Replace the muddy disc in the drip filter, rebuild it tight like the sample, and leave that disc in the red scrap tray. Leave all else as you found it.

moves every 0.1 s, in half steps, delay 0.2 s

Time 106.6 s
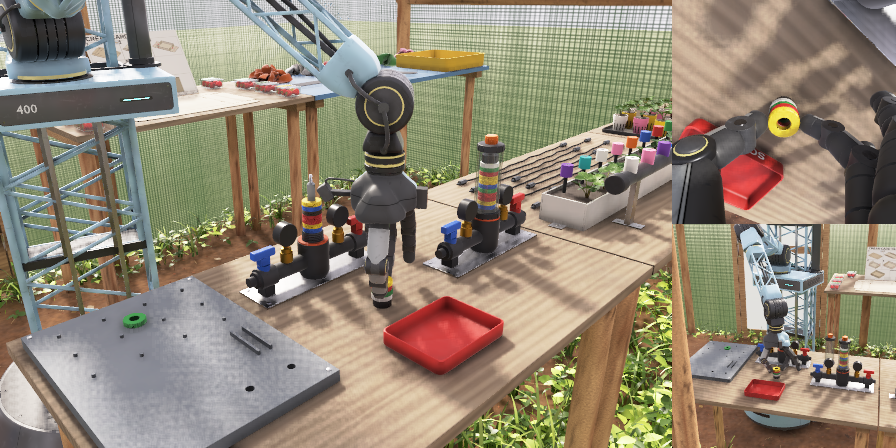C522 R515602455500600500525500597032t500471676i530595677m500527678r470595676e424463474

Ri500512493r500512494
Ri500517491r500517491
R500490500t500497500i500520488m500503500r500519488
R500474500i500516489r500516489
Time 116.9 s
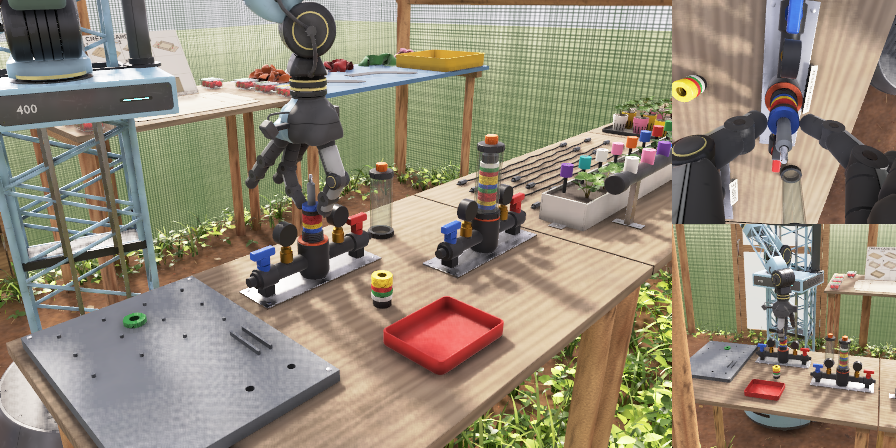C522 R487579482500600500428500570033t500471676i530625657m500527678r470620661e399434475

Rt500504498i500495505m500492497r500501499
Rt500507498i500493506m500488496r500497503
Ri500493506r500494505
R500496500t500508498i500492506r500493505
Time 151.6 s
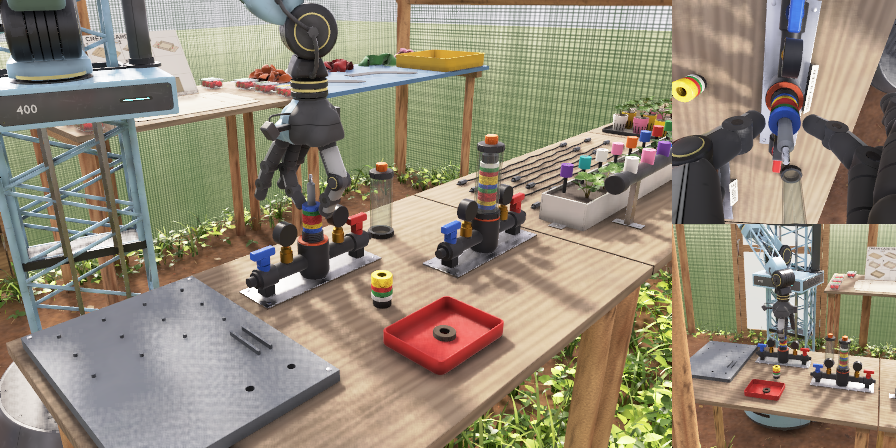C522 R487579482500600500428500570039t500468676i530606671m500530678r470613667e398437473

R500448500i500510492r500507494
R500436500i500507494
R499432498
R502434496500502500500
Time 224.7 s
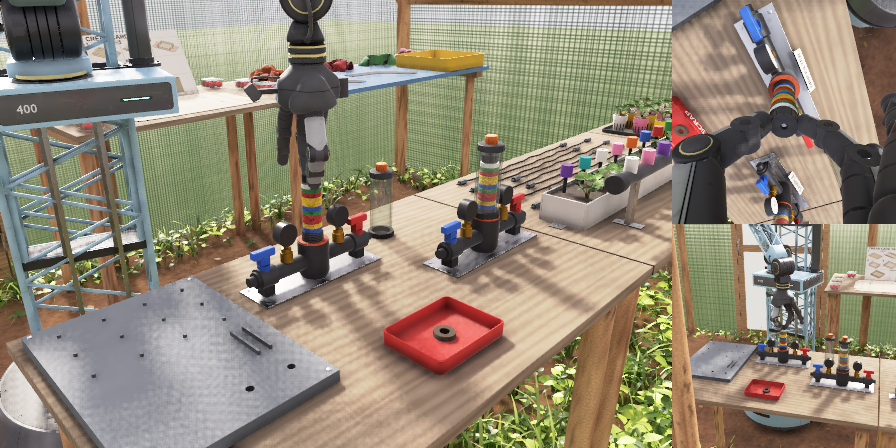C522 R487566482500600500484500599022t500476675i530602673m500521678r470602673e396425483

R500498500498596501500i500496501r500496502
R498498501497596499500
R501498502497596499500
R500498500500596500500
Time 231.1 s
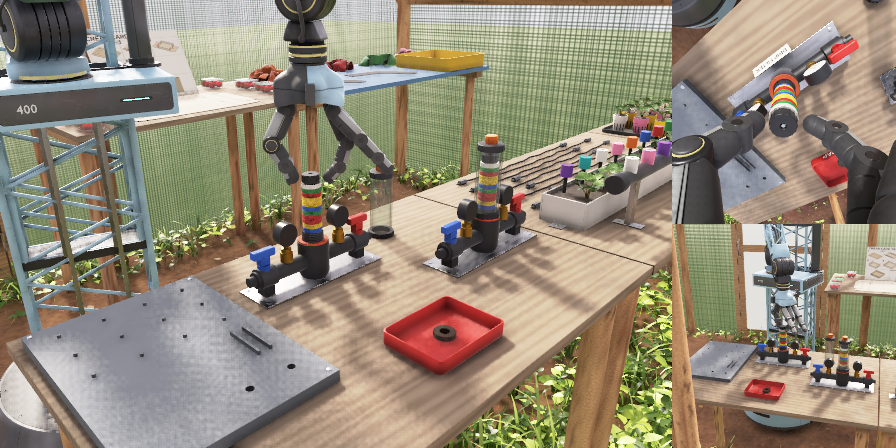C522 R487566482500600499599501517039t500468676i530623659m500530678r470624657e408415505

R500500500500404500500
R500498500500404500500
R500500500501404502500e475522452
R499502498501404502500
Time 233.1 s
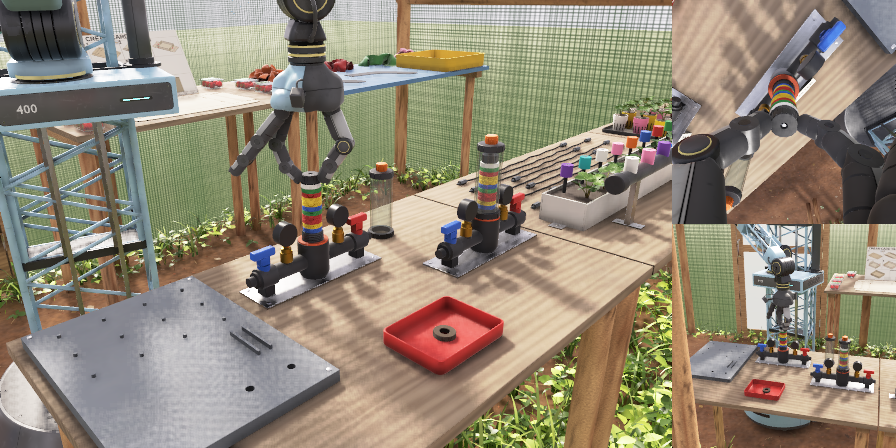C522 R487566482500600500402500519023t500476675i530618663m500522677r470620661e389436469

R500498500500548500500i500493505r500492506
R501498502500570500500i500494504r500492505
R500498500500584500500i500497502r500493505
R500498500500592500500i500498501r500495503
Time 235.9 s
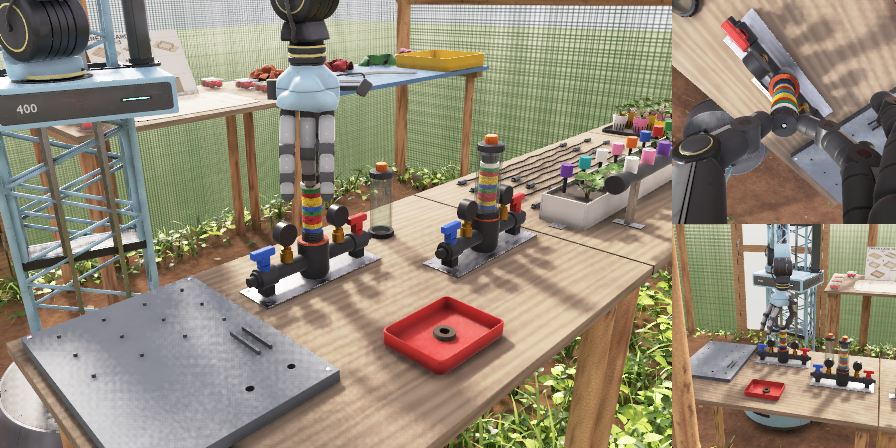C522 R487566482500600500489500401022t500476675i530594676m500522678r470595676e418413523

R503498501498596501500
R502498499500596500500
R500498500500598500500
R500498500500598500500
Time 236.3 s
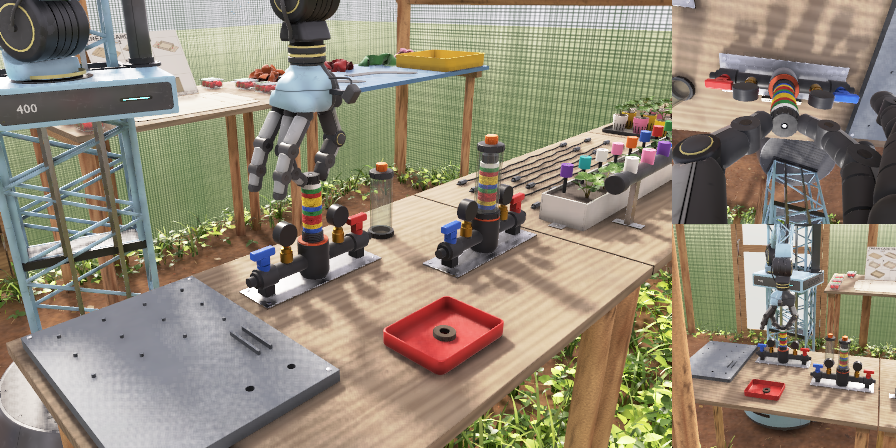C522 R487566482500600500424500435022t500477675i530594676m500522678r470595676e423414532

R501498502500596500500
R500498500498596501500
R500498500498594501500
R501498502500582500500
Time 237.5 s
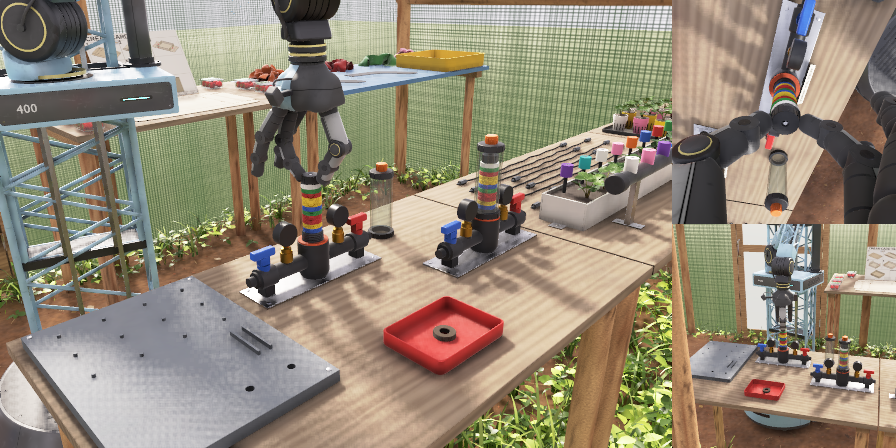C522 R487566482500600500418500558027t500475676i530594676m500525678r470595676e433418548

Ri500516491m500506500r500517491
Ri500520488m500503500r500517490
Ri500518488r500515490
Rt500499500i500513491r500513490
R499500498500496500500i500507494r500510492
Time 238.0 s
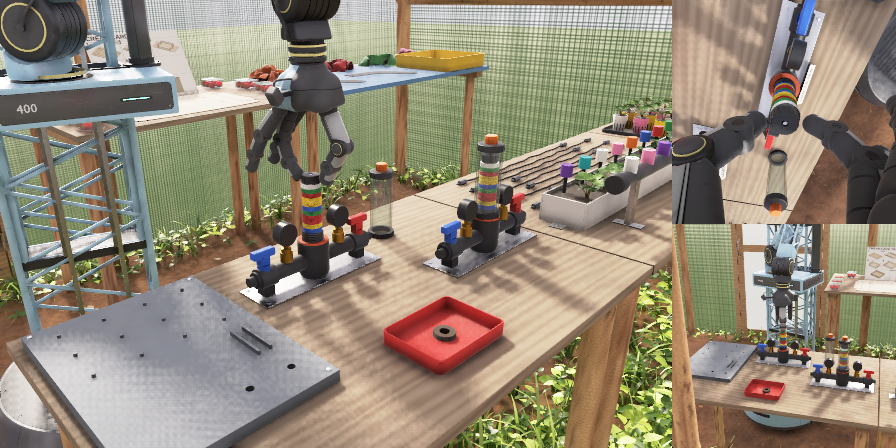C522 R487566482500600500418500557037t500470676i530607670m500530678r470608669e433418548

R499500498500474500500i500503497
R500500500500448500500i500502498
R498500501500426500500
R500500500500410500500r500501499
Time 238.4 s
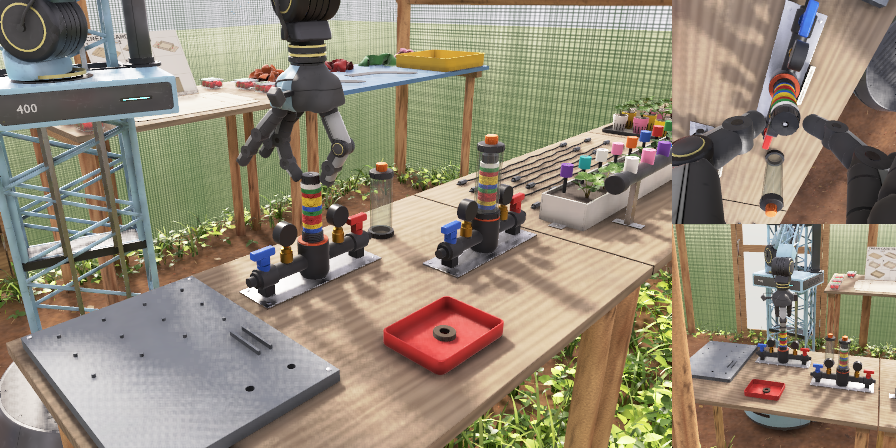C522 R487566482500600500414500550039t500468676i530623658m500530678r470623658e432418547

R499498498500402500500
R499498498500402500500
R498500501502402499500
R500500500502402499500
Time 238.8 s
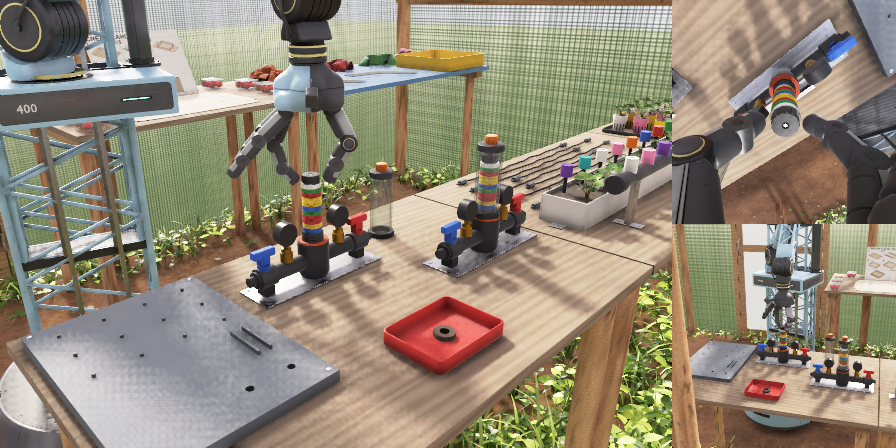C522 R487566482500600500401500488039t500468676i530624657m500530678r470624657e428416540

R500500500500404500500
R498500501500404500500
R498500501503402501500
R499500498503402501500
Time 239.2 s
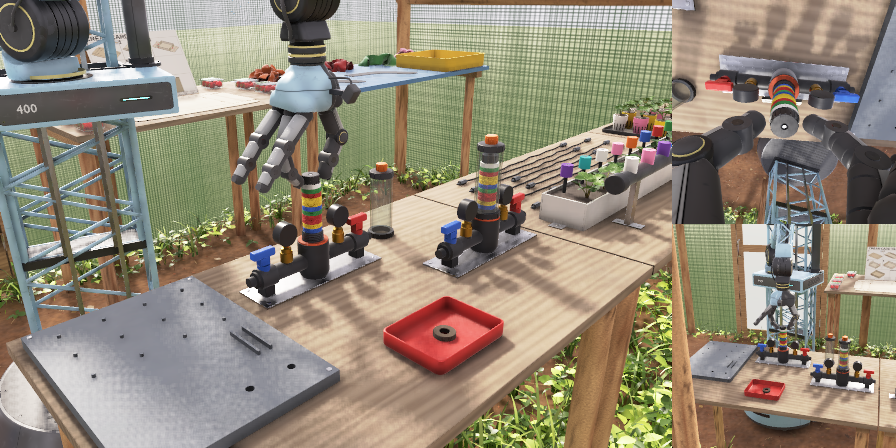C522 R487566482500600499436499423039t500468676i530624657m500530678r470625657e423414531

R499500498500404500500
R500498500500404500500
R500498500502402499500
R500500500502402499500e472504454
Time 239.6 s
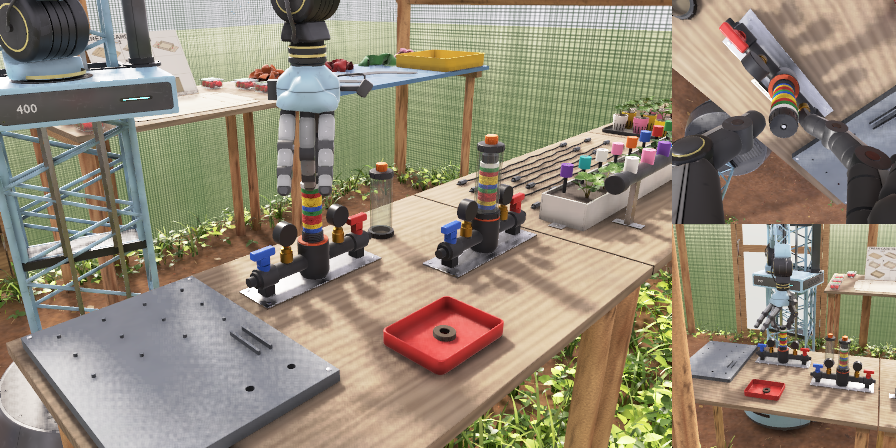C522 R487566482500600499505499400039t500468676i530624657m500530678r470625657e418413523

R498500501501404502500
R500500500501404502500
R500500500502402499500
R499500498502402499500
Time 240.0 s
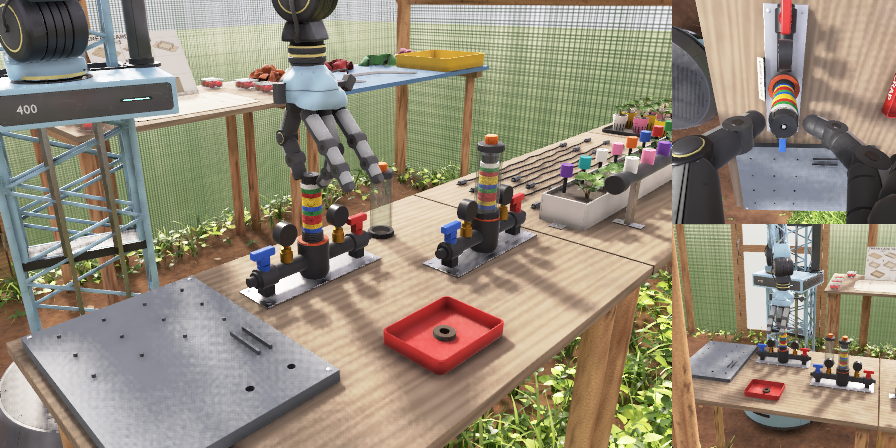C522 R487566482500600499572500431039t500468676i530624657m500530678r470625657e413414514

R497500499501404502500
R500500500501404502500
R500500500502404499500
R499500498502402499500
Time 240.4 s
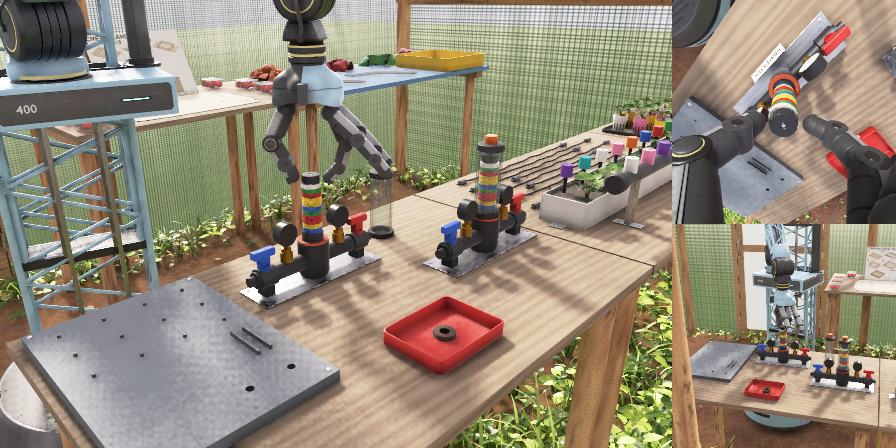C522 R487566482500600499600500498039t500468676i530624657m500530678r470625657e408415506

R499502498501402502500
R500500500501404502500
R500500500502404499500t500501500m500499500
R500500500502416499500t500504500m500495500
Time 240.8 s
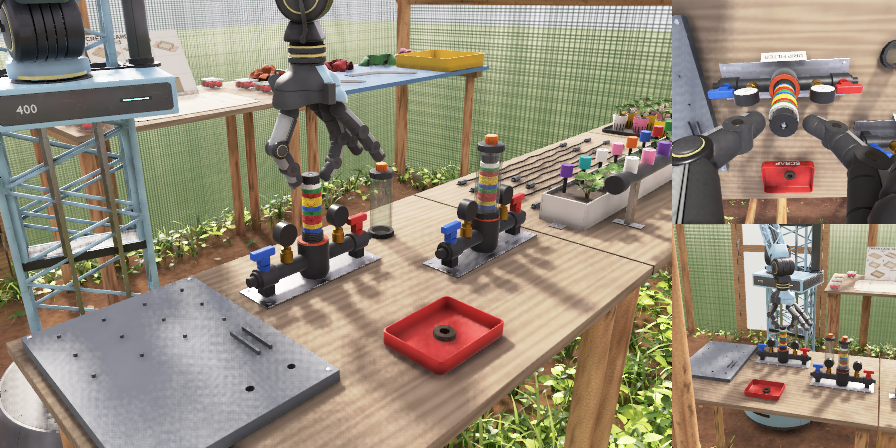C522 R487566482500600500574501567039t500468676i530624657m500530678r470625657e403418496

R500500500500432500500t500507500m500492500
R500500500500458500500t500509500m500495500
Rt500504500m500495500
R500500500t500501500m500498499
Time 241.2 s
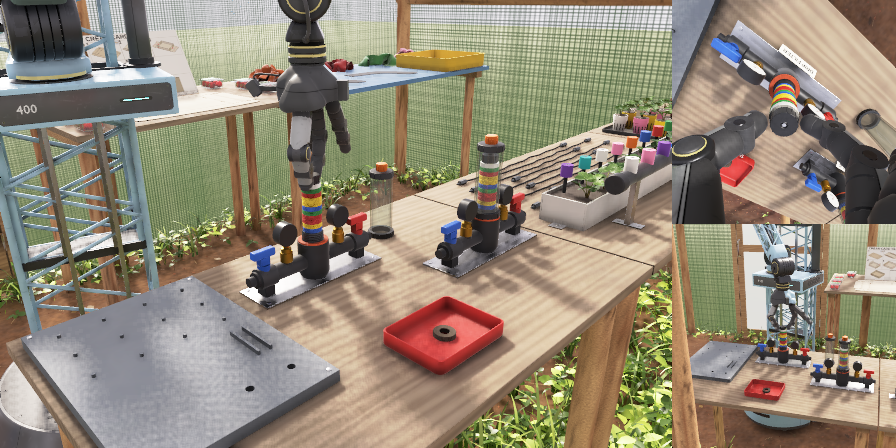C522 R487566482500600500519500598031t500471676i530624657m500526678r470625657e399422489

Rt500505498i500496503m500489496r500496503
Rt500511496i500493506m500481493r500493506
R500500500500520500500t500518493i500492506m500473489r500492506
R500498500500546500500t500519492i500492506m500471487r500492506
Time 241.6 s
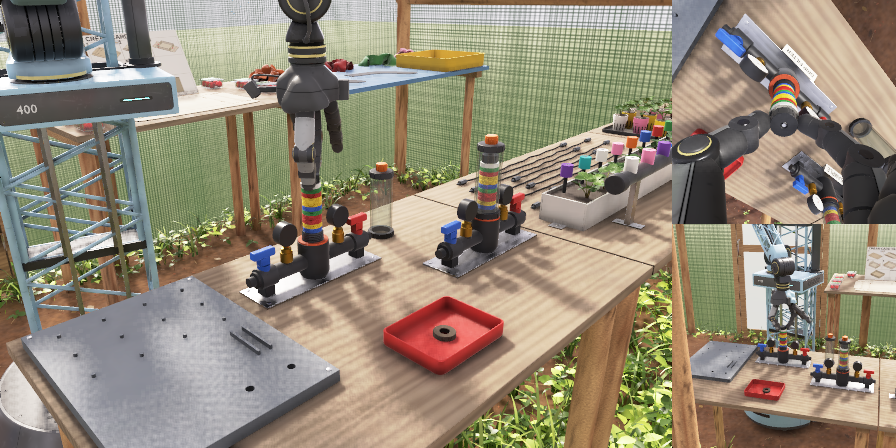C522 R487566482500600500513500599025t500474676i530623658m500523678r470624658e398422488

R500498500500570500500t500520492i500492506m500470487r500492506e514486525
R500498500500588500500i500492505r500492505
R498498501498596501500t500520492i500492505r500492505
R498498501498596501500i500492505r500492505
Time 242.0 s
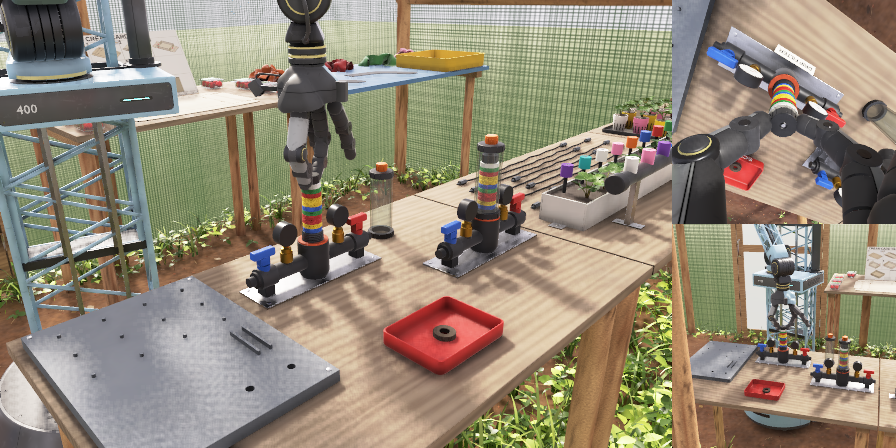C522 R487566482500600500543500590021t500476675i530614665m500520677r470614665e400420491

R498498501497598499500i500492505r500493504
R498498501499598498500i500492504r500493504
R498498501500598500500i500491504r500493504
R498498501500598500500i500493503r500494503
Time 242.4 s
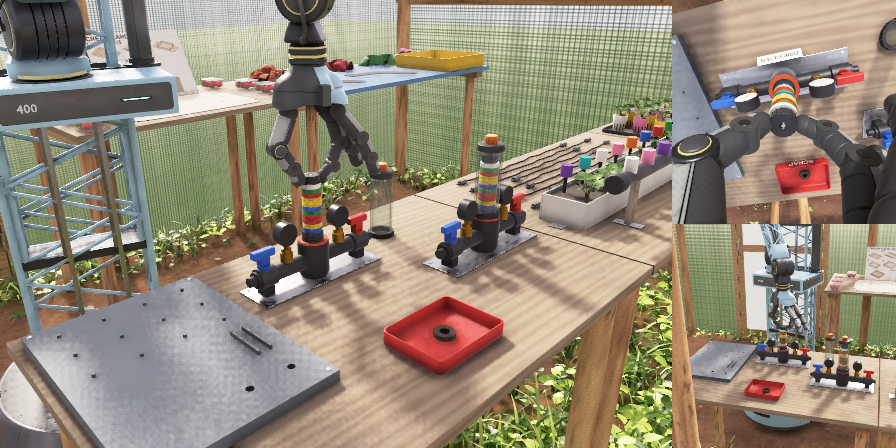C522 R487566482500600500593500538021t500476675i530604672m500520677r470604671e405417500

R499498503498598501500r500494503
R499498503498596501500
R501498502500596500500
R501498502500598500500
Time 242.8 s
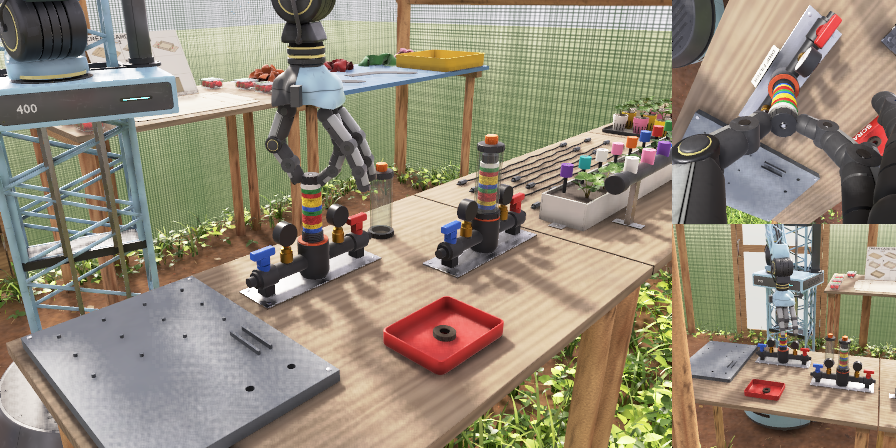C522 R487566482500600500593500464021t500476675i530595676m500520677r470597675e410414509

R501498502500598500500
R501498502498596501500
R501498502498588501500
R502498503500576500500
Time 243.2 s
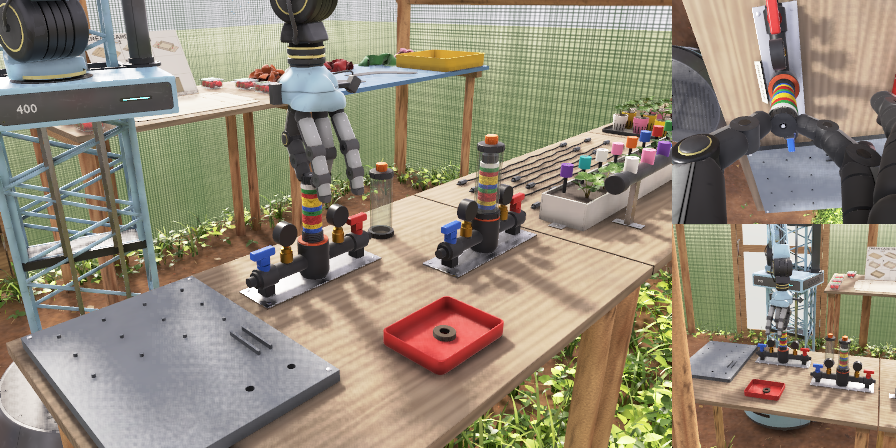C522 R486567482500600500545500411021t500476675i530595676m500520677r470595676e415413518

R501498502500560500500
R503498501500546500500
R503498501500538500500
R503498501500538500500
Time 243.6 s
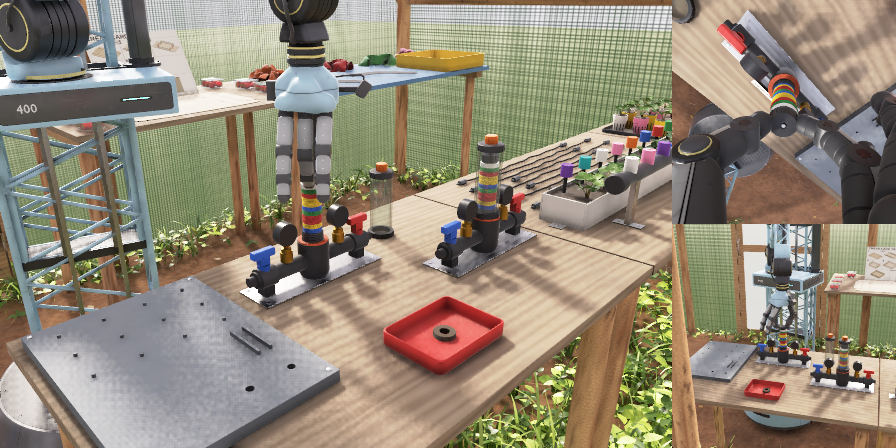C522 R486567482500600500488500401021t500476675i530595676m500520677r470594676e419413524

R503498501500538500500
R503498501500538500500
R503498501500538500500
R501498502500538500500
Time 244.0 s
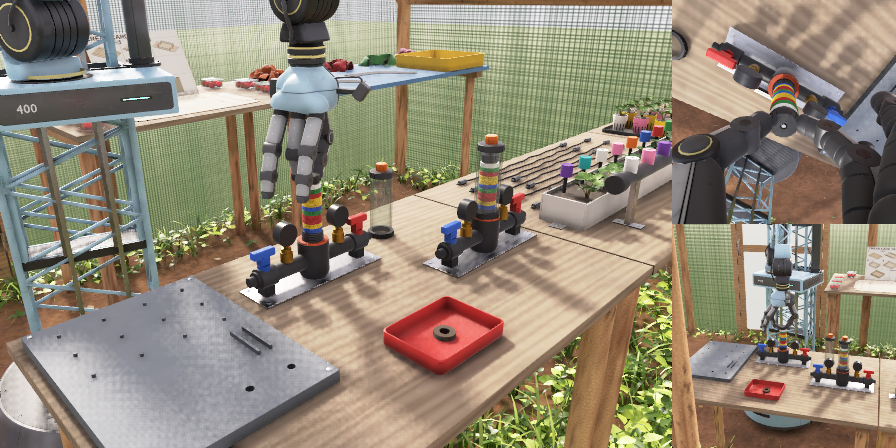C522 R486567482500600500459500409021t500476675i530595676m500521677r470594676e421414528

R501498502500540500500
R501500502500540500500
R501500502500530500500
R500500500500496500500
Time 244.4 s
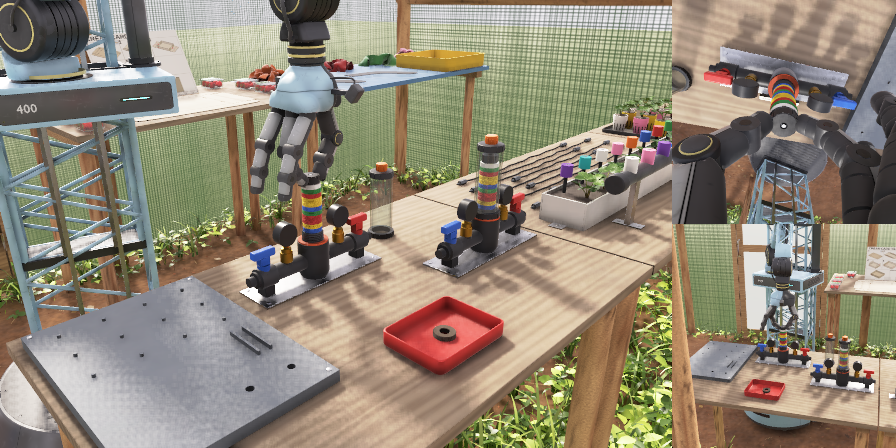C522 R487566482500600500434500425021t500477675i530595676m500521678r470594676e423414531

hold
hold
hold
hold
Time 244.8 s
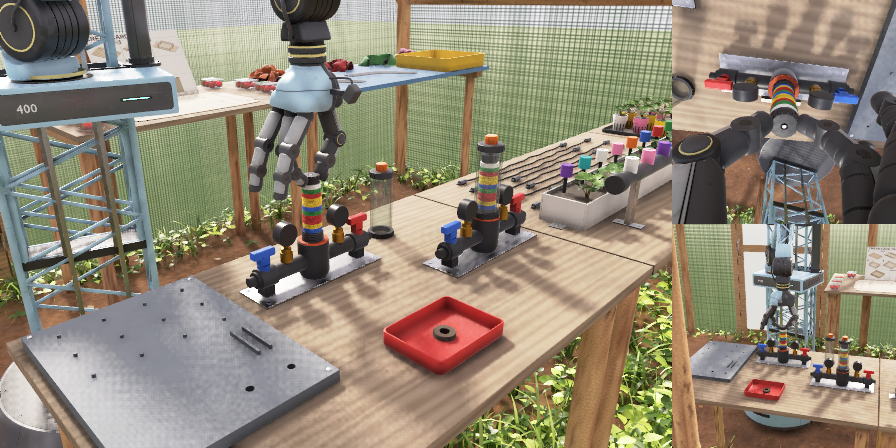C522 R487566482500600499431499428021t500477675i530595676m500521678r470594676e423414532

Rt500516494m500474489
Rt500507498m500488496
Rt500499500m500500501
Rm500501500
Rt500499500
Rm500500499
Rt500498500i500502499m500502500r500502499
Rt500493500i500509496m500506500r500509496
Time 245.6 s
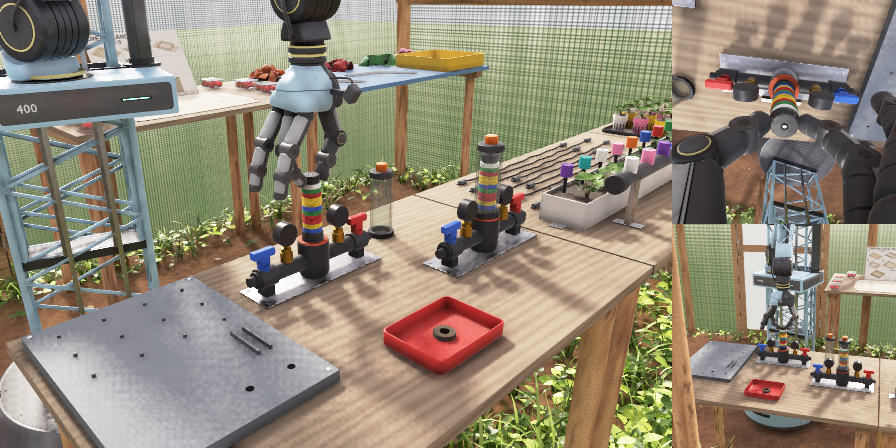C522 R487566482500600500430500428026t500475675i530595676m500524678r470594676e423414532

Rt500491500i500516492m500508500r500517491
Rt500494500i500517490m500505500r500517490
R500498500t500499500i500516489m500501500r500516489
R500484500t500498500i500514490m500502500r500514490
R500468500t500494501m500506500r500510492
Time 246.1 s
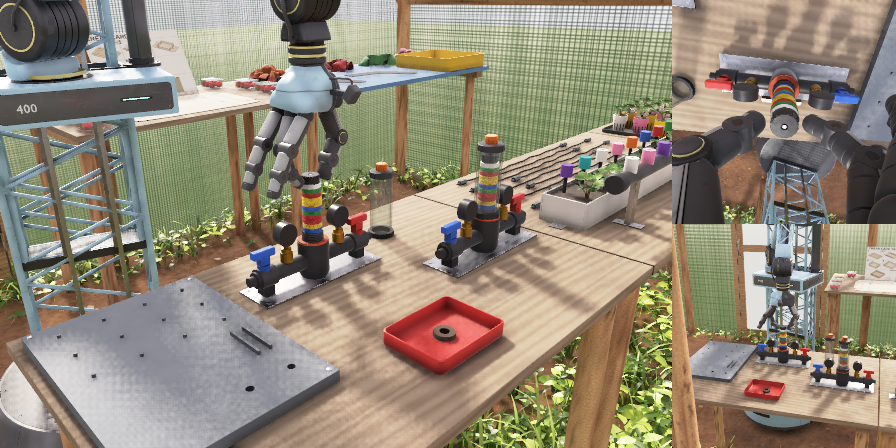C522 R487566482500600500430500428040t500468675i530609669m500531678r470609669e424414532

R505456508500494500500t500491501i500506495m500509500r500506495
R516454521500482500500t500490500m500509500
R530468538500462500500
R538486551500444500500i500503497
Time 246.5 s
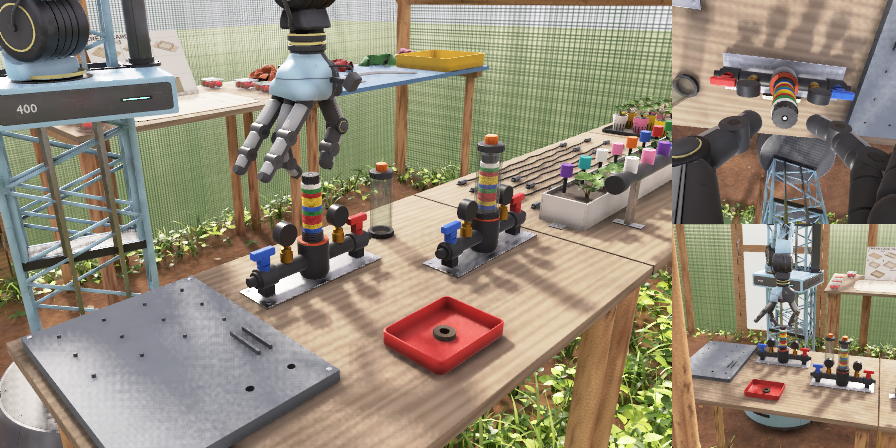C522 R487560482500600500432500427049t500463676i530623658m500536678r470623658e421411534

R544498557500430500500
R547504558500422500500
R547506558503418501500
R546508559503418501500
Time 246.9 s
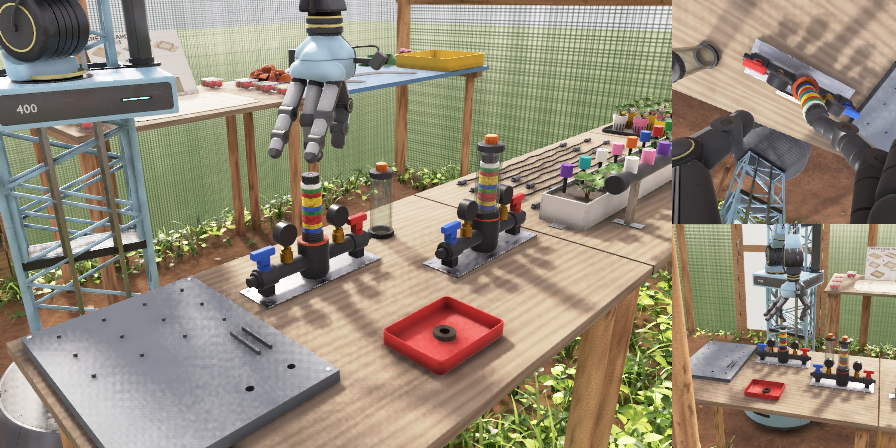C522 R495556493500600499465499406062t500456676i530622659m500541678r470624657e420410536

R546510559502418499500
R546514559502418499500
R544518557502418499500
R543522555500420500500
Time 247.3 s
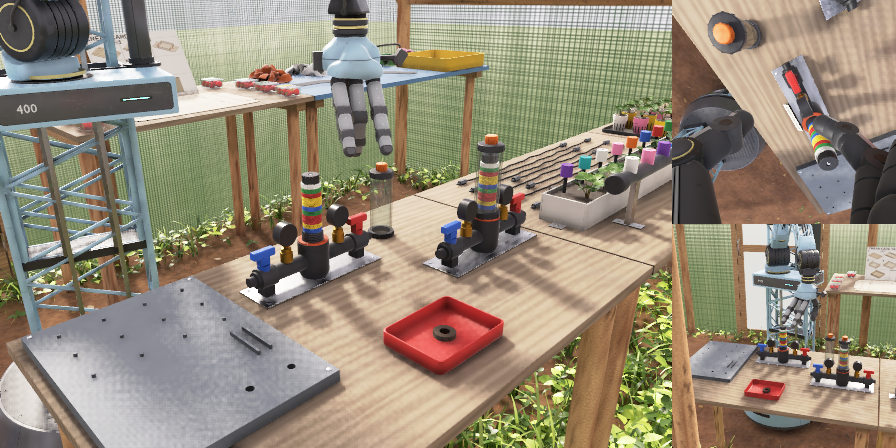C522 R505558506500600500527500404062t500456676i530622659m500541678r470624657e423413534

R543524555500426500500
R543526555502432499500
R537524545502450499500
R525518534502470499500
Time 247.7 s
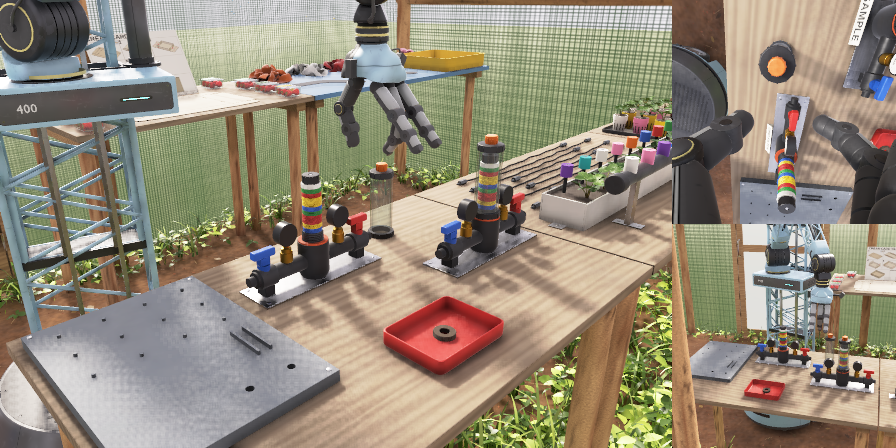C522 R515562518499600500578500437062t500456676i530622659m500541678r470624657e428418532

R513508520501486497500
R504502507
R500500500500502500500
R500500500
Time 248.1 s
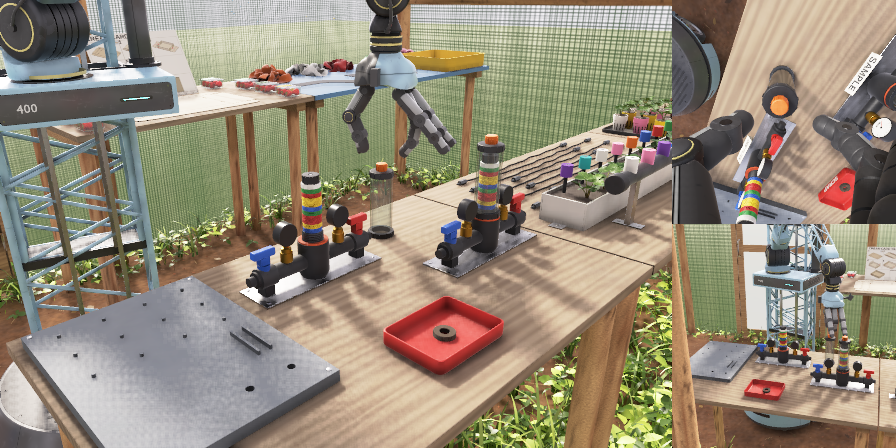C522 R521567526500600500592500460062t500456676i530622659m500541678r470624657e433423531

hold
hold
R497508502
R494520506
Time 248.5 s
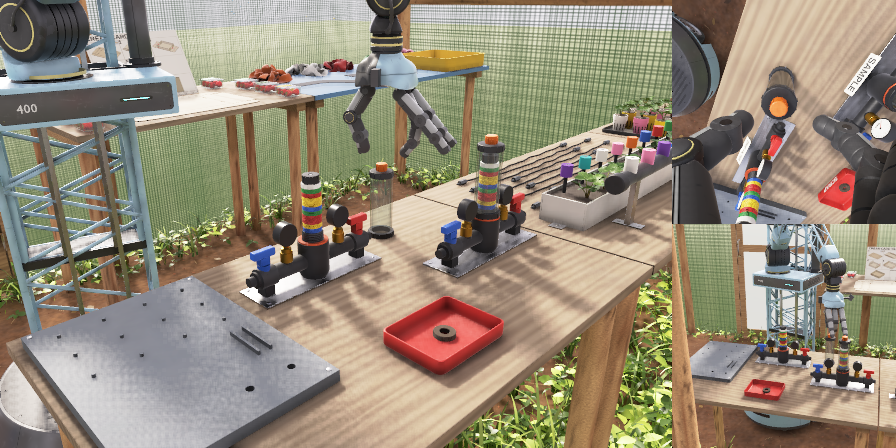C522 R522567526500600500591500460062t500456676i530622659m500541678r470624657e433423532

R494532506
R497538502
R498540501
R498538501
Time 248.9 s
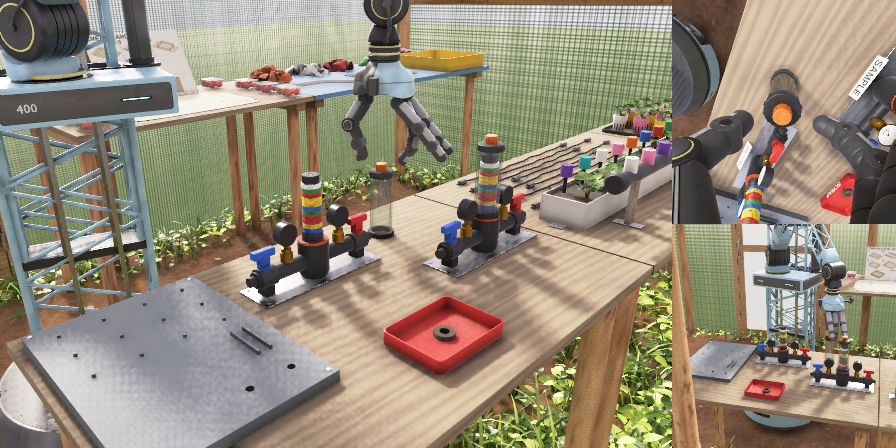C522 R521572527500600500591500460062t500456676i530622659m500541678r470624657e435424532

R500528500
R499518498
R499508498
hold
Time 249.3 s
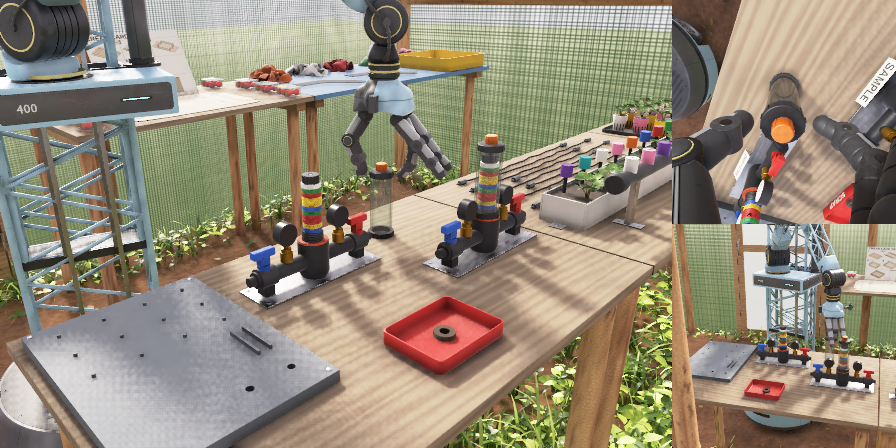C522 R521579527500600500591500459062t500456676i530622659m500541678r470624657e438428531

R500500500500498500500
R500500500
Rt500501500i500503498m500499500
Rt500504500m500495500
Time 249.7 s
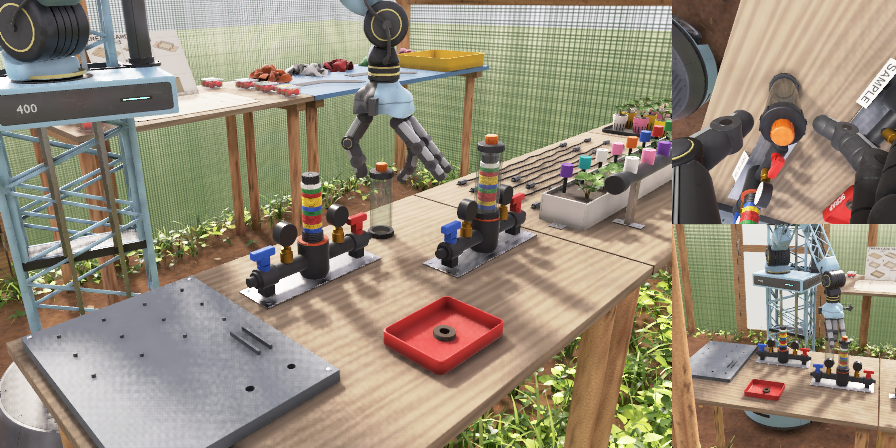C522 R521580527500600500592500460062t500456676i530622659m500541678r470624657e439429531

Rt500508500m500492500
Rt500511500m500489500
Rt500510500m500495500
Rt500505500m500495500
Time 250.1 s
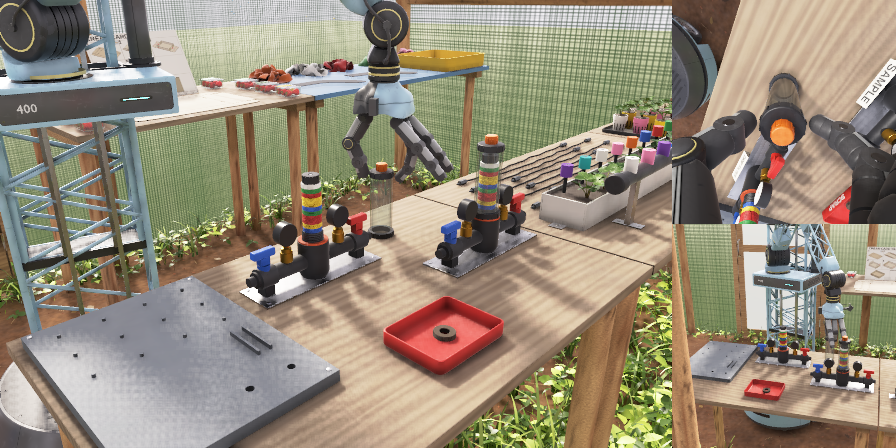C522 R521580527500600500592500460052t500461676i530624657m500536678r470624657e439429531

Rt500501500m500495499
Rt500507498i500495504m500484495r500495504
Rt500514496i500493506m500475492r500493506
Rt500517495i500492506m500473491r500492506
